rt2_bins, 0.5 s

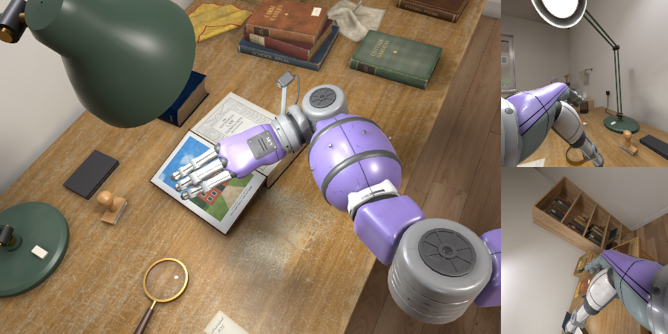R 480 98 1132, 39 92 -4, 90 -39 -21, 96, tips 15 -12 123, 21 106 124, 4 106 125, -13 107 122. L 443 733 958, 25 72 -64, 52 -66 -54, 96, tips 15 12 123, 21 -106 124, 4 -106 125, -13 -107 122. Camera 24 703 1524, 57 -7 -82, -26 -96 -10

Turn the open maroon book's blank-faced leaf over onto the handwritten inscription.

0 128 128 128 128 128 128 0 128 128 128 128 128 128 128 128 128 128 128 128 130 128 159 127 128 128 0 128 128 128 128 128 128 128 128 128 128 128 128
